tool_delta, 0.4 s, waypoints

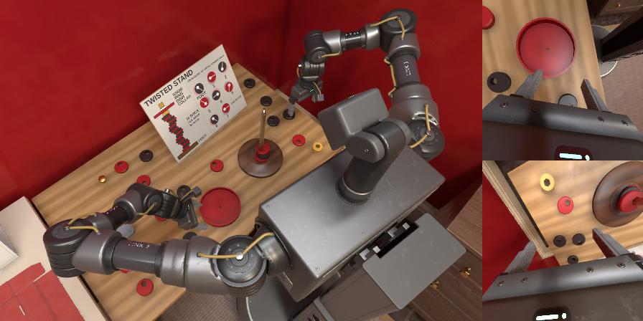R 234 1023 859, 0 100 0, -82 0 -57, 110. L -146 1112 438, 45 88 16, 33 1 -95, 76. Base. Camera 1210, -1 86 51, 100 1 0

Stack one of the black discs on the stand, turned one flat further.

R500500500500500500500 L440536490494490510500 B500500500
